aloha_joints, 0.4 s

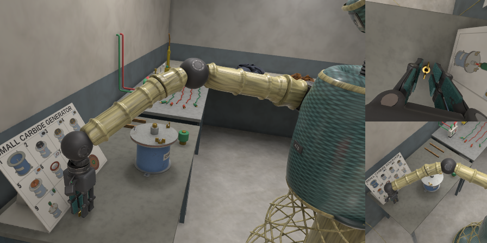R joints 101 -2 50 53 -54 -67 -25, 932 111 31, 0 0 -100, 93 -37 0, 26. Torso joints 567. Camera 699 770 660, -9 -91 -41, -99 5 10
[1.766, -0.035, 0.868, 0.924, -0.945, -1.167, -0.441, 0.23, 0.567]

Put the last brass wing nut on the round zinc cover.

[1.752, -0.038, 0.862, 0.918, -0.948, -1.154, -0.446, 0.23, 0.567]
